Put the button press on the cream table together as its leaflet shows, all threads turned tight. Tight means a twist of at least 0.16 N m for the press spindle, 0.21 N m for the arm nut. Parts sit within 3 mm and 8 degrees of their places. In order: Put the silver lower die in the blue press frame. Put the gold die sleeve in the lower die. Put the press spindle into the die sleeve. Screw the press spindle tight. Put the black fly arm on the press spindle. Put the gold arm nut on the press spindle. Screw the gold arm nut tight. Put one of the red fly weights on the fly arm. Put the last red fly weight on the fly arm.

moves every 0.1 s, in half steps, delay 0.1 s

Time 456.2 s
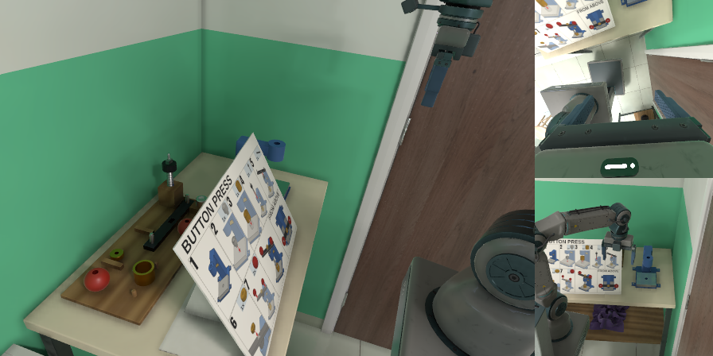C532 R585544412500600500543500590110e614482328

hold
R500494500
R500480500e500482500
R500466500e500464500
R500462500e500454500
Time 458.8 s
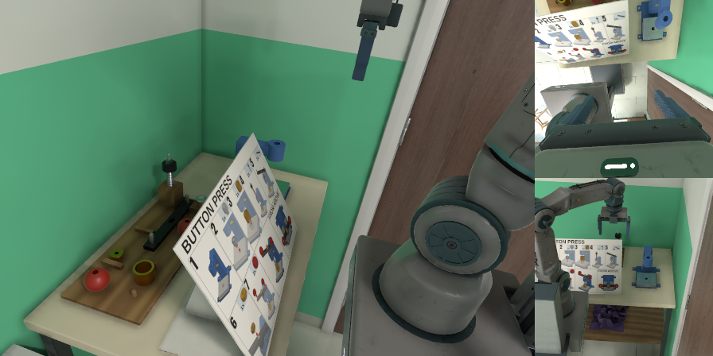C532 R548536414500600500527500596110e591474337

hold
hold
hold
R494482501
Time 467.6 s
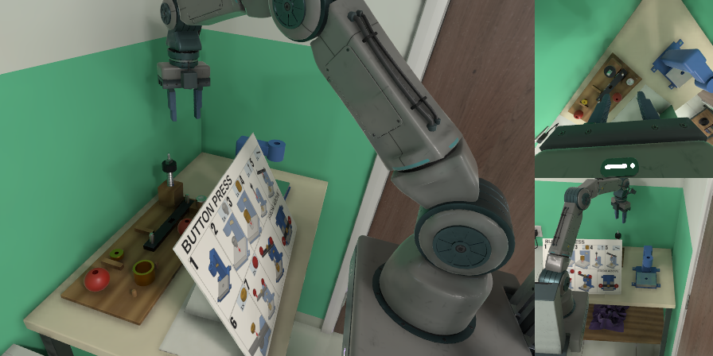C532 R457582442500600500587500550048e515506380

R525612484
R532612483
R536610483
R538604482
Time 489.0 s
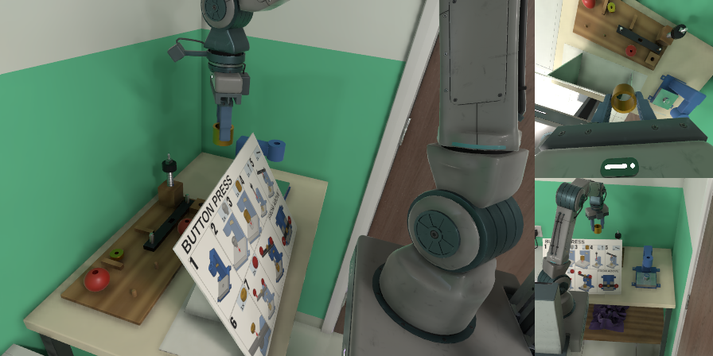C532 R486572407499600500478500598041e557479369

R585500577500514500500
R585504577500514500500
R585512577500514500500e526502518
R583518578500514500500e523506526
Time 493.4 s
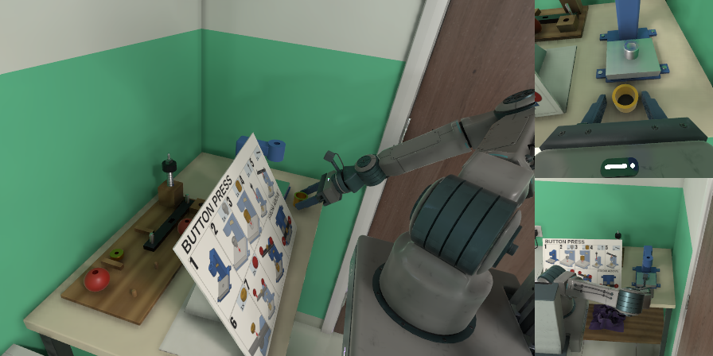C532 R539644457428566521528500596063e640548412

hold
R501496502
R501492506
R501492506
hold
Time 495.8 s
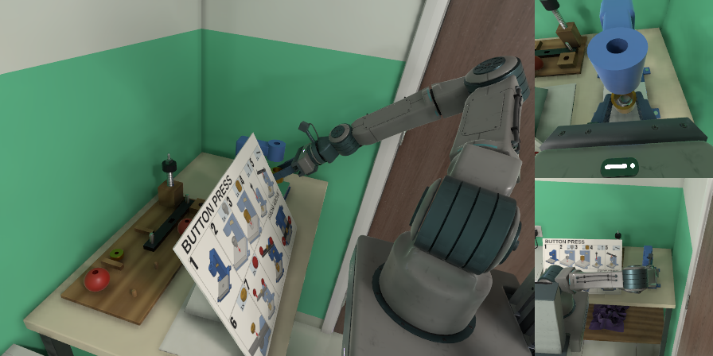C532 R519629468428566521528500596041e623536420

hold
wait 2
R494500501
R486502503
R484506504
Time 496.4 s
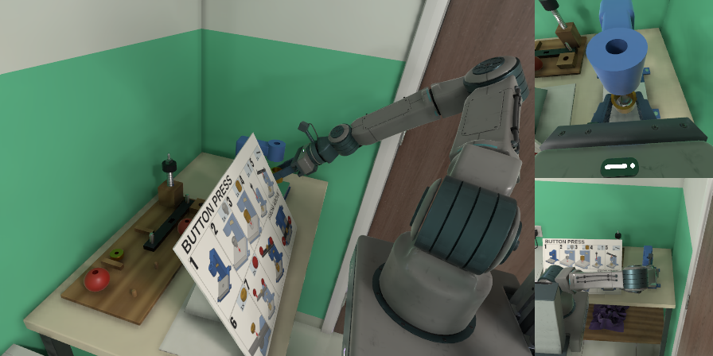C532 R519629468428566521528500596041e622536421

R490508503
R496510502
R500510500
R500510500
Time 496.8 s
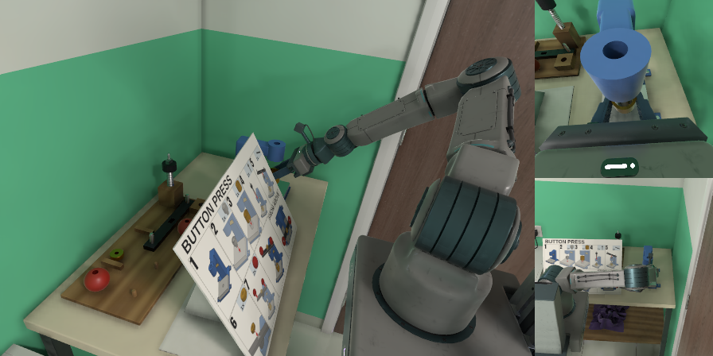C532 R517631469428566521528500596041e620538422

R500512500
R500518500
R502522499
R502522499
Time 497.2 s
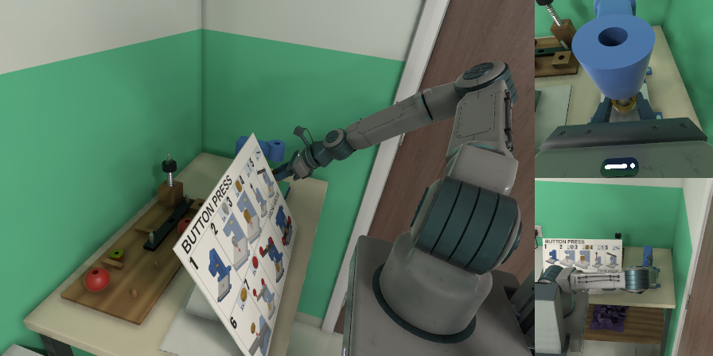C532 R517633469428566521528501596041e620540423

R502522499
R502514499
hold
hold
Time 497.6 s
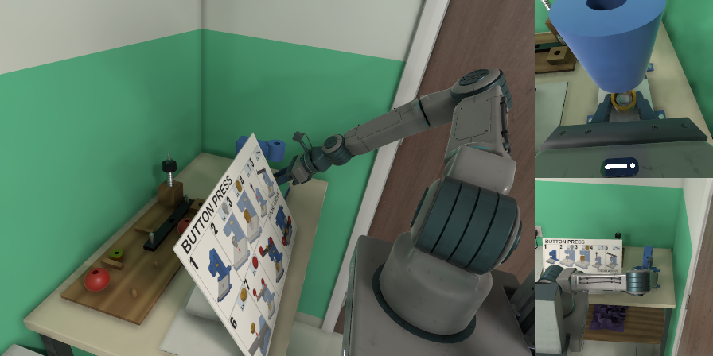C532 R517637469427565521528500596041e620543424

R500504500500500500515
hold
R500502500
hold
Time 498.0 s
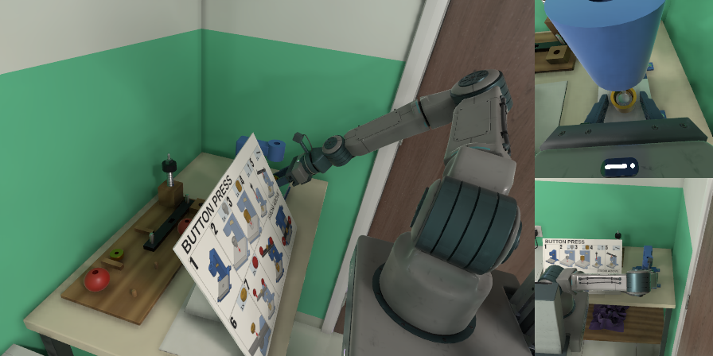C532 R517638469427565521528500596056e620544424

hold
hold
R519496494
R542492486
R572480477499500498500
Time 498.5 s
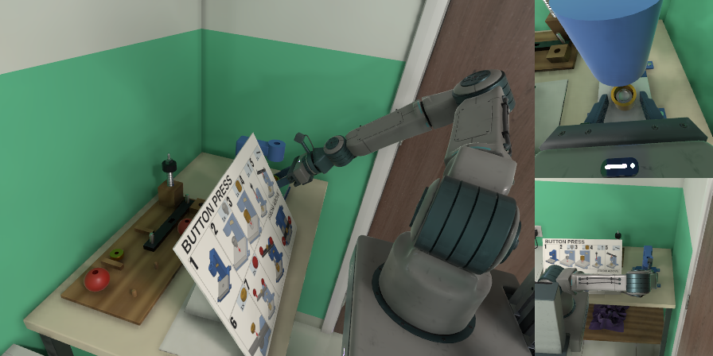C532 R518638468427566521528500596056e621544424

R585466472500500496500
R570438473498500492500
R541410480496500489500
R508394489494500485500
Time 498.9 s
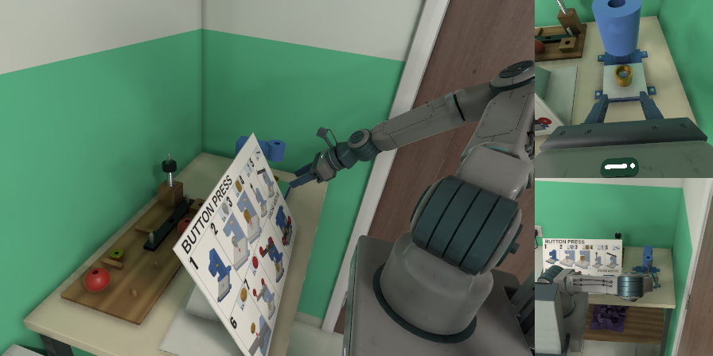C532 R534628463430568521528500596056e632535414

R485390494496500484500
R469392497496500484500
R458398498496500484500
R442406498495500482500
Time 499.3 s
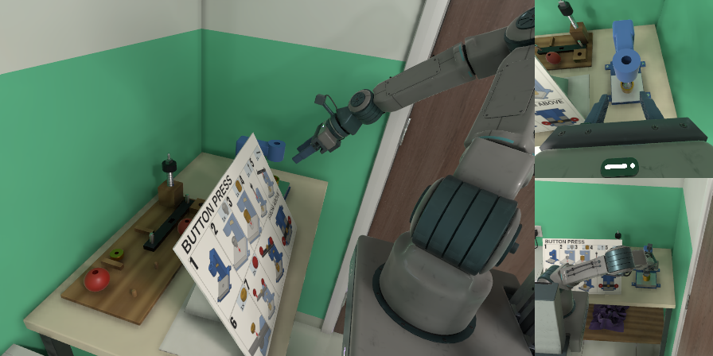C532 R531606462438576519529500596056e622511405

R430416493494500481500
R415432490494500481500
R406448487494500481500
R397466483494500481500
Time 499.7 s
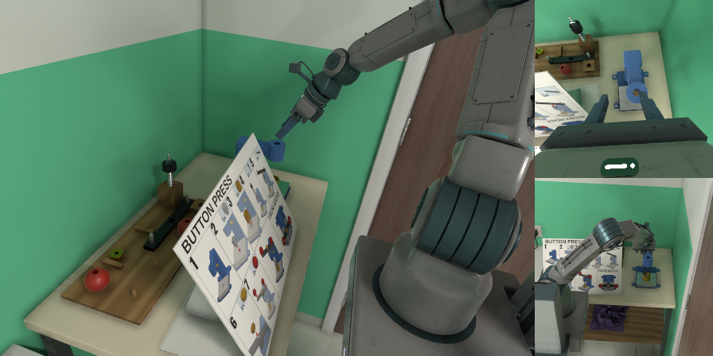C532 R515590459449585515528500596056e602495398

R394480480495500482500
R391494480495500482500
R393504479495500482500
R392512477497500481500
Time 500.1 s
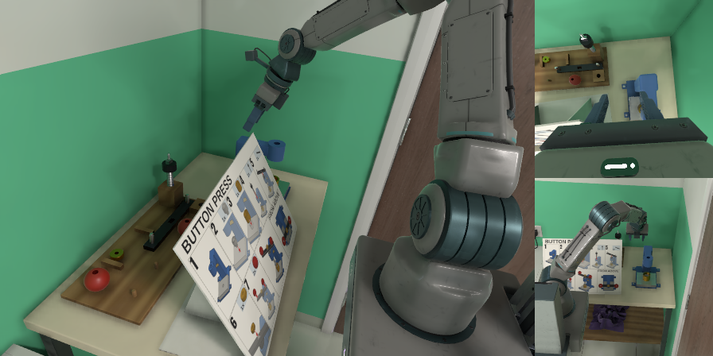C532 R494587455461591511528500596056e579491398

R394516476497500481500
R393520474496500480500
R395526475494500481500
R396534472495500478500
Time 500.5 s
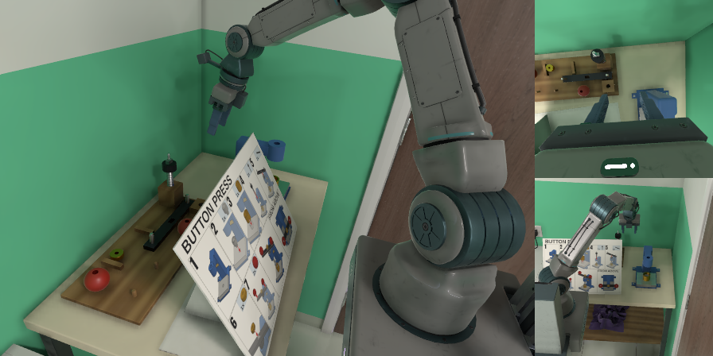C532 R472590450474596507528500596056e557496402

R402540471494502476500
R410546469493500474500
R426548472493500474500
R447542479496500480500
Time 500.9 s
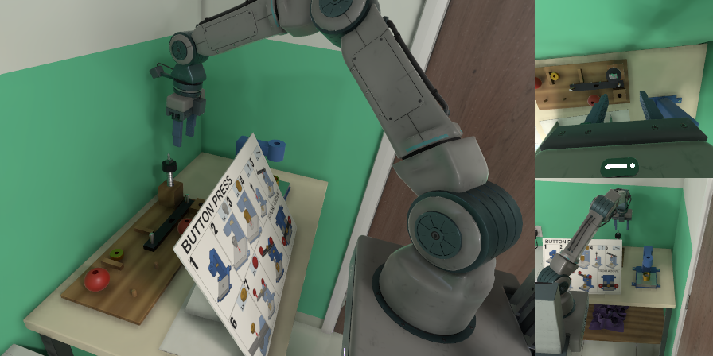C532 R452599444492600502528500596056e534510404

R469530485498500488500
R486514492
R496504497499500498500
hold
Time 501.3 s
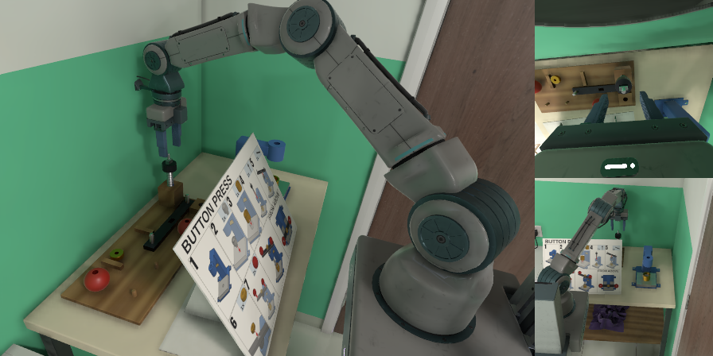C532 R446605441500600500528500596056e522520403

hold
hold
hold
R496516502500500500496
R492532502
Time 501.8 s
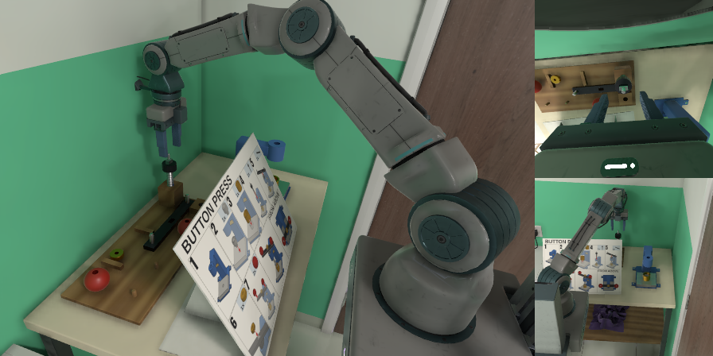C532 R447605441500600500528500596056e522520403

R492550502
R494552501
R497548499
R500532500
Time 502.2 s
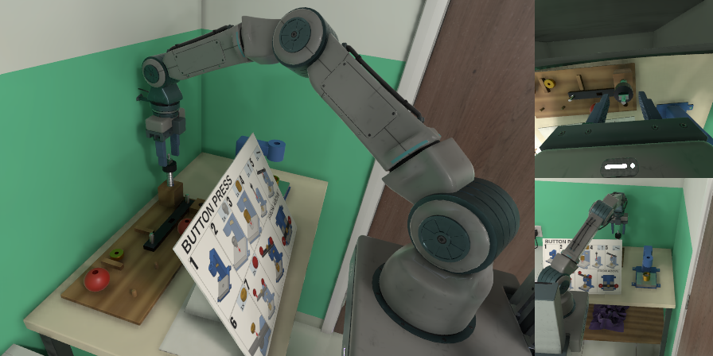C532 R445613441500600500528500596052e520525405

R500518500
hold
hold
hold
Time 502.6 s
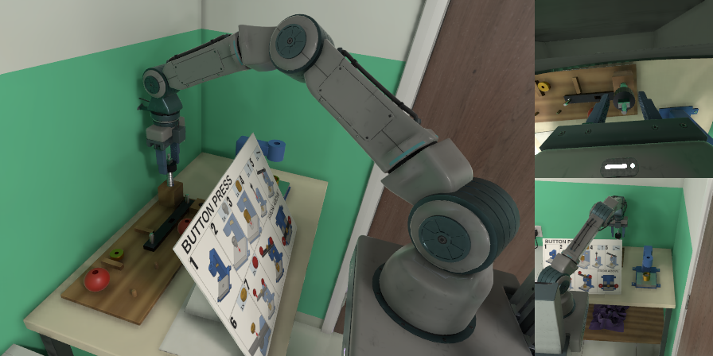C532 R445618441500600500528500596052e519527405

R500498500500500500460
R500498500500500500460
R500500500500500500460
R500500500501500502490
R500488500501500502490
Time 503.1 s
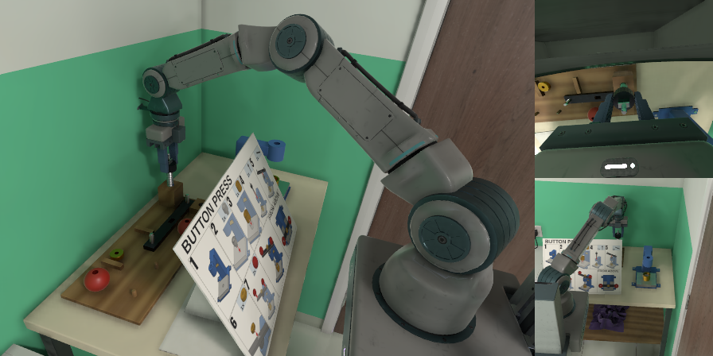C532 R445618441500600500528500596037e519527405

R500468500500500500490
R500434500e513476495
R502402499e518466490
R515388506
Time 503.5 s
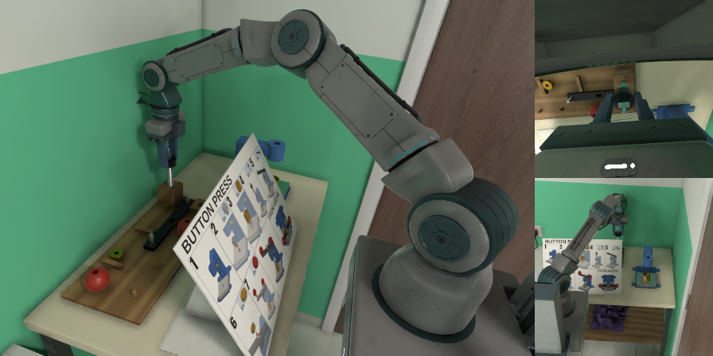C532 R445612441500600500528500596038e520524405

R539392513
R564408522
R584424529
R594438535
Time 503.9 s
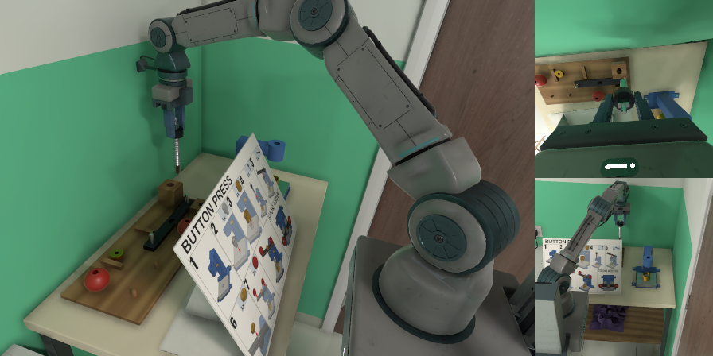C532 R452591444500600500528500596038e528513403

R600446537
R601450536
R603452535
R603454535e570462494
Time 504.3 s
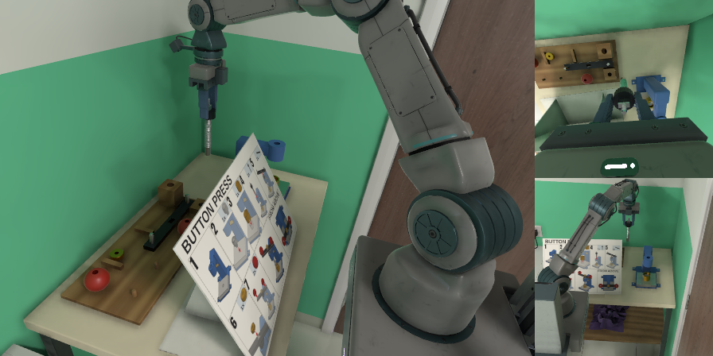C532 R472580451500600500528500596038e543502402

R606456536
R607460537
R606468536
R604478537
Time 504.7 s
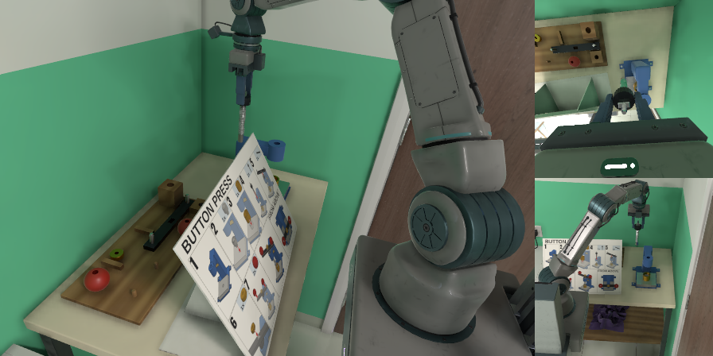C532 R493571459500600500528500596038e557495400

R601488539
R583496532
R558502523
R534502511
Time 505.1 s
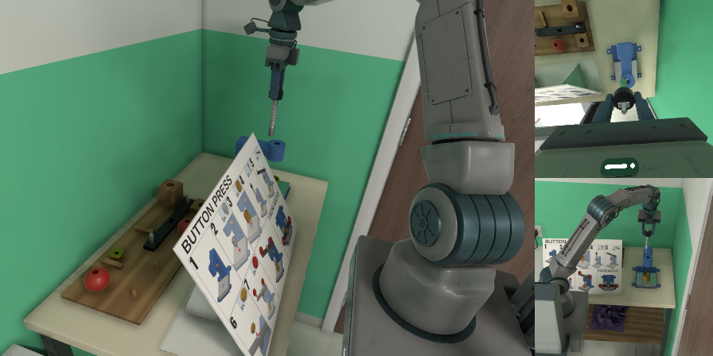C532 R513568467500600500528500596038e567491398

R514502504499498498500
hold
hold
hold
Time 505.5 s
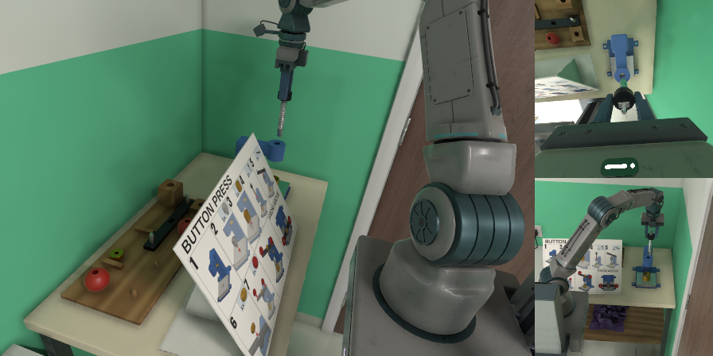C532 R518569468500600500527500596038e568492398

hold
R498508496500502500500
R495518496
R495522496
R496518497
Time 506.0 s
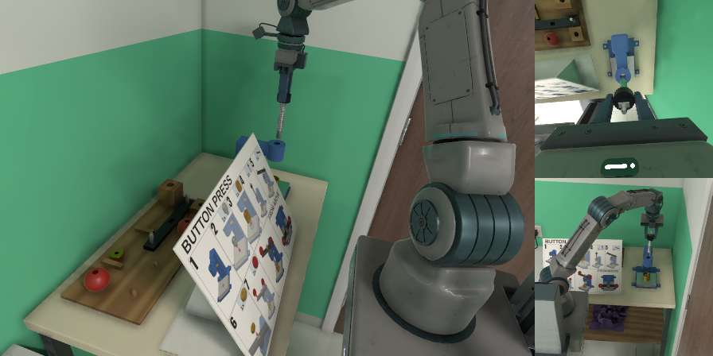C532 R517571468500600500528500596038e568492399

R499512498
R499510498e506504506
R500508500
R500510500
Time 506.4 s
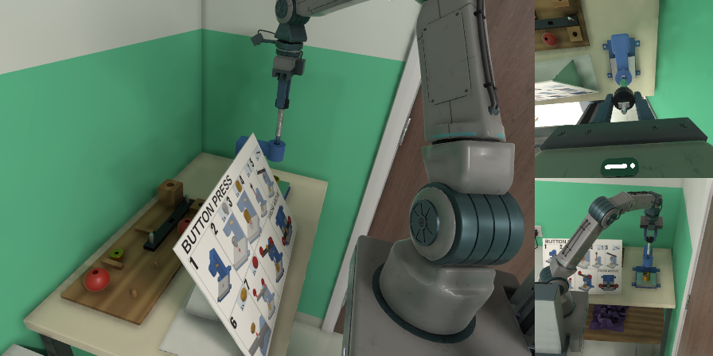C532 R517575468500600500528500596038e568493400

R500512500
R499512498
R502506499
hold
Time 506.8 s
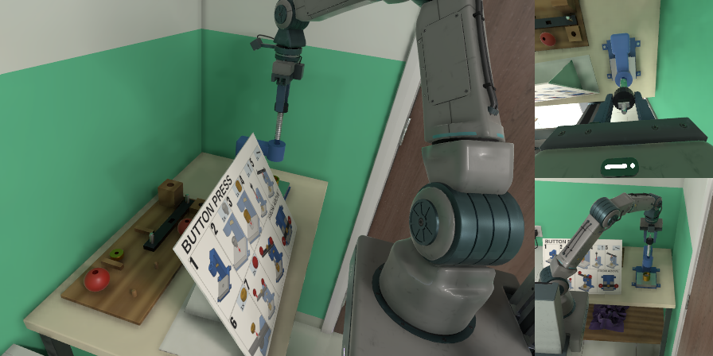C532 R516578468500600500528500596038e568493401

R500498500
hold
R500500500
R502514499
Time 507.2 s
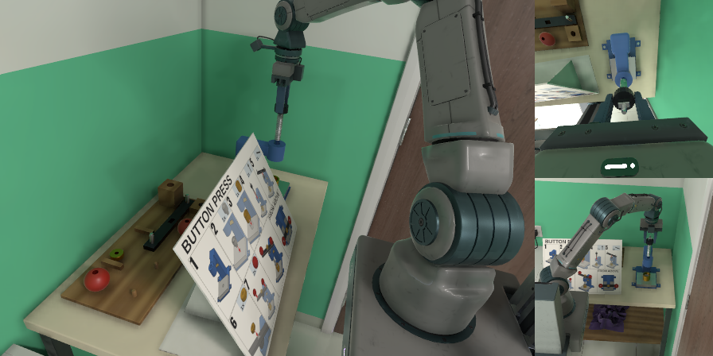C532 R516578468500600500528500596038e568493401

R502530499
R499548498
R497556499
R497562499
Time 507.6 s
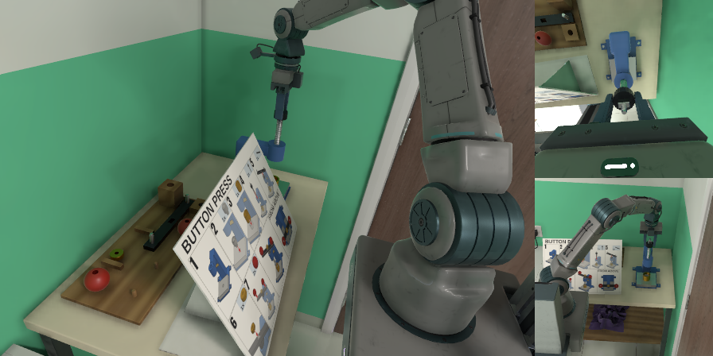C532 R517584468500600500528500596038e568495402

R499560498
R499548498
R499532498
R497520499
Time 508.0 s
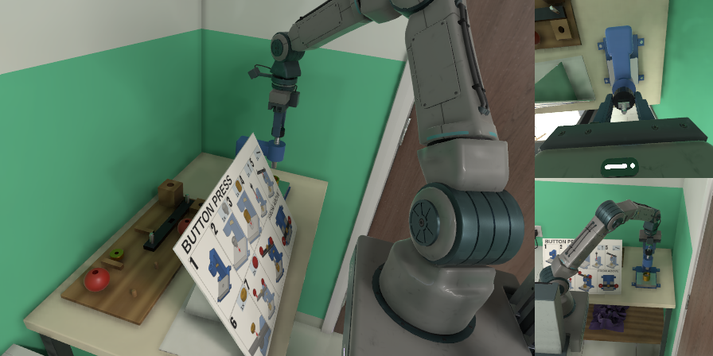C532 R516596468501600500528500596038e566498406

R499514498
R499508498
R497504499
hold
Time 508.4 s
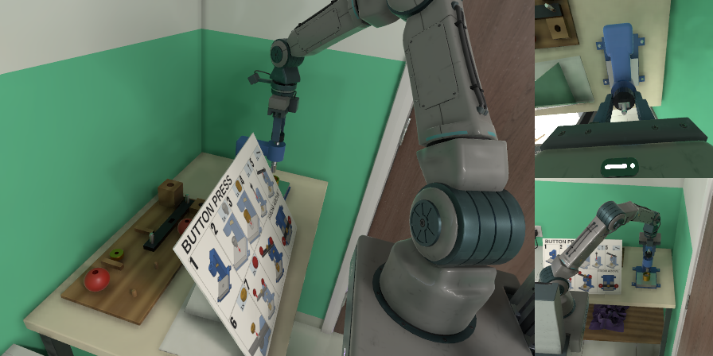C532 R517600468501600500528500596038e566499407

hold
R499504498501546502500
R499504498501594502500
R499504498501616502500e474494487
R499502498501618502500
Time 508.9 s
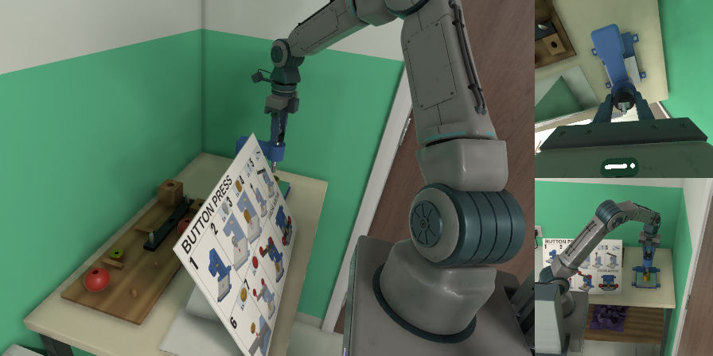C532 R517600468500600500547500588038e563499406

R501502497503618501500
R501502497503618501500
R501502497500618500500
R500500496500618500500e473496488
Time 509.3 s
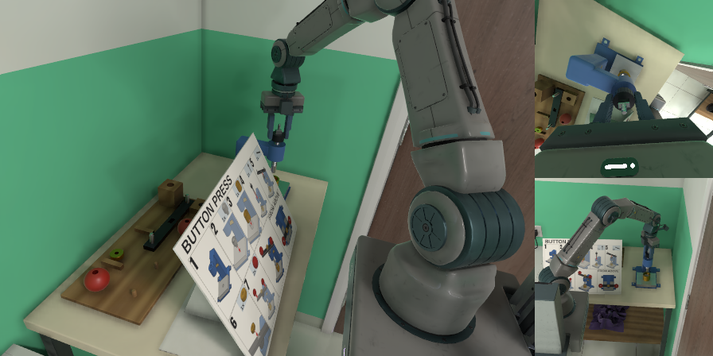C532 R517600468500600500599500515038e558497403

R500500496500618500500
R498500496500618500500
R498500496502618499500
R498498496503618501500
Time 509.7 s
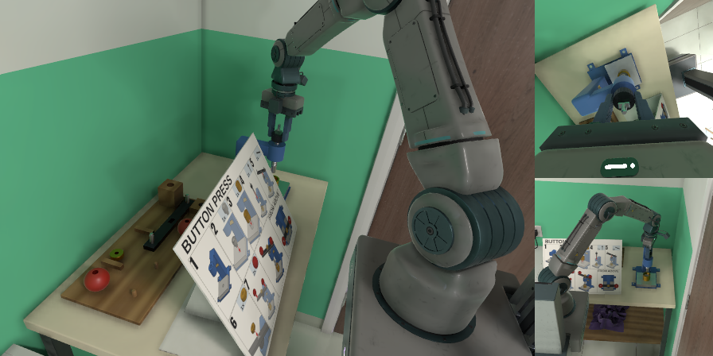C532 R517600468500600500583500445038e552497400

R498498496503618501500
R498498496503618501500e474500487
R498498496503618501500
R499496498503618501500
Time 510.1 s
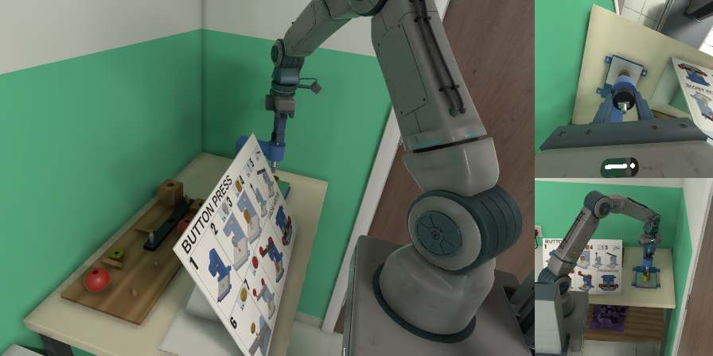C532 R517600468500600500505500400038e545497397

R499496498503618501500
R499496498503610501500
R499496498502570499500
R499496498502528499500
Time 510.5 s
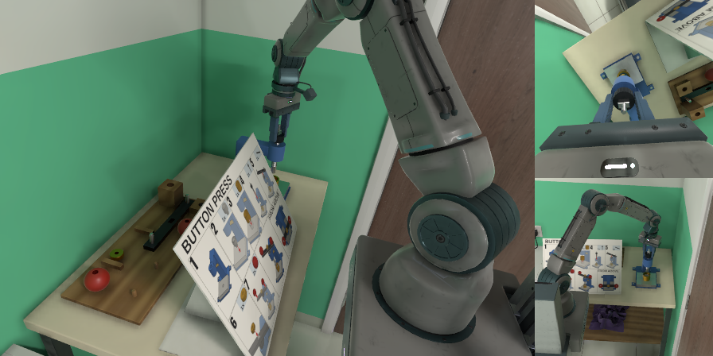C532 R517601468500600499430499428038e539498394

hold
hold
R499498498502500499514
hold
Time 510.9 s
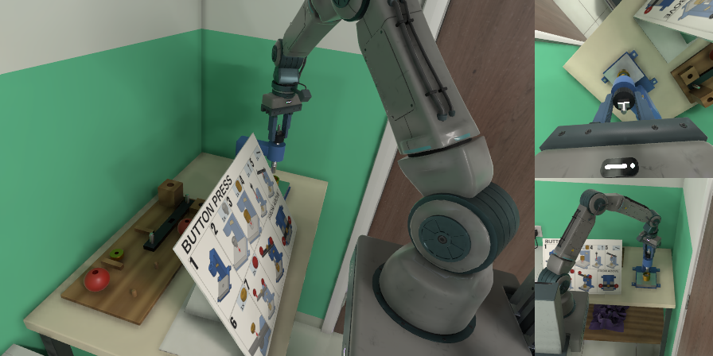C532 R517601468500600499422499438037e538498394

hold
hold
R503500501500492500500
R500500500500452500500
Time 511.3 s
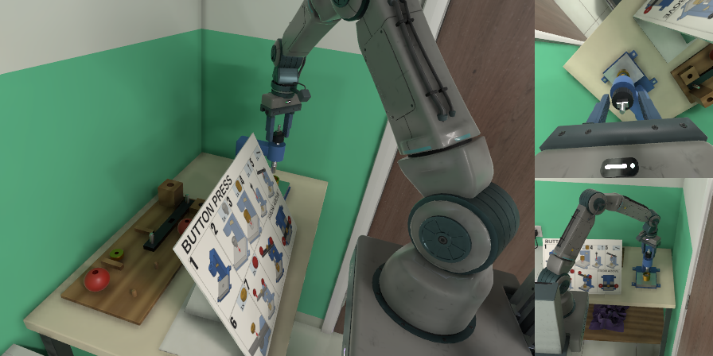C532 R517600468500600500422500438051e538498394

R500500500500406500500
R501500502499382498500e536494517
R503500501499378498500
R501498502498378501500
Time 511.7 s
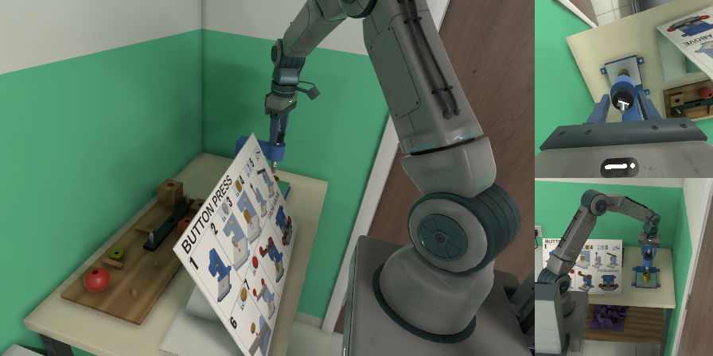C532 R517600468500600500465500406052e542497396

R500500500498378501500
R500500500499378498500
R500500500499378498500
R500500500497378499500
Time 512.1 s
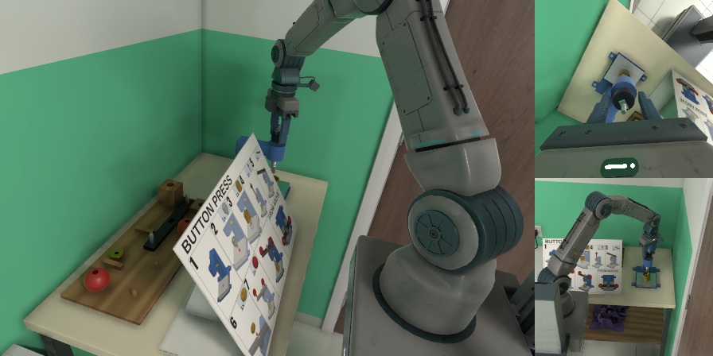C532 R517600468500600500550500413052e549497399

R500500500498378501500e537502518
R500500500498378501500
R502500499500378500500
R499500498499378498500
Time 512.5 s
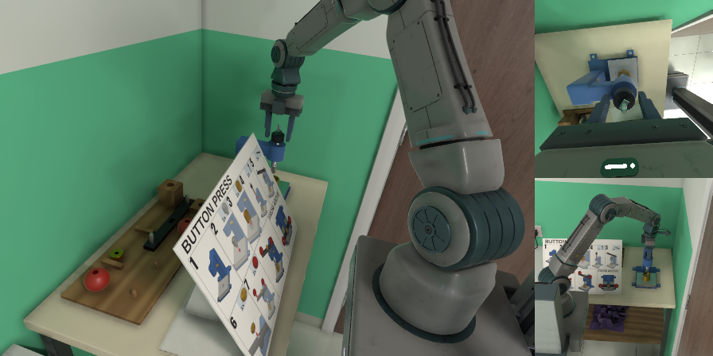C532 R517600468500600500598500482052e556497402

R499500498499378498500e533508519
R500500500497378499500
R502500499497378499500
R499500498500378500500
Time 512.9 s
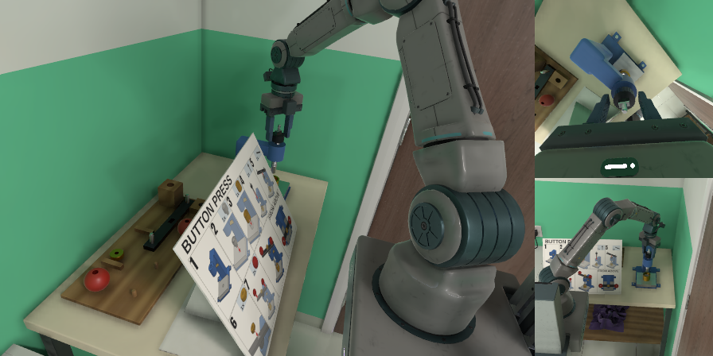C532 R517600468500600500577500564052e562498405

R499500498500378500500
R500500500499378498500e535514522
R501500502497378499500
R500500500497378499500
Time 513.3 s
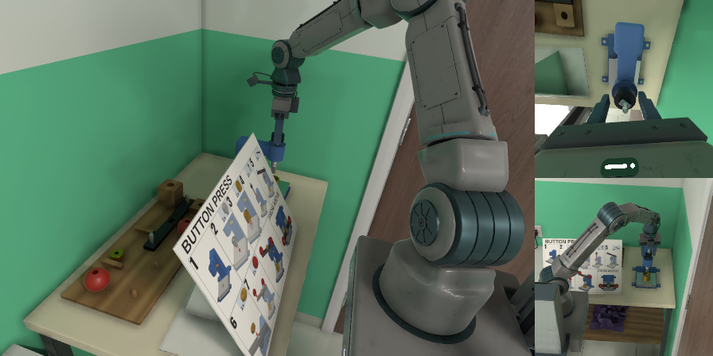C532 R517600467500600500501500600052e568500409

R499502498499378498500
R497500499500376500500
R500502500498384501500e534522520
R503500501498426501500
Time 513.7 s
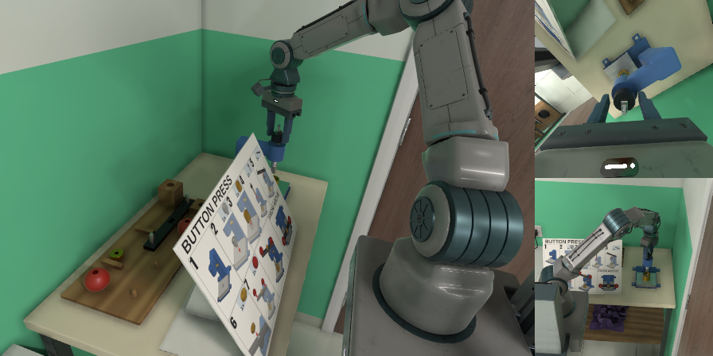C532 R516600467500600500424500565052e575504413

R500500500500472500500
hold
hold
R502500499500500500460
